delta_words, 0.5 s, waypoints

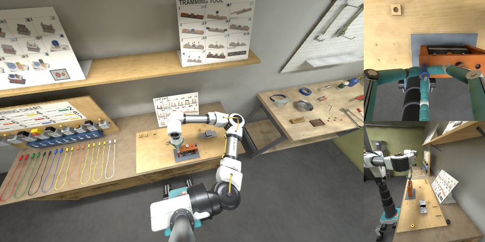R -33 878 322, 3 100 -1, 95 -3 -32, 10, tips 0 -11 198, 11 6 199, -10 6 198. Base. Camera 1078, 0 84 54, 100 0 0

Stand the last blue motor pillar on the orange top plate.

R up 1 open 3t500499500i501501500m498501500 B500500500
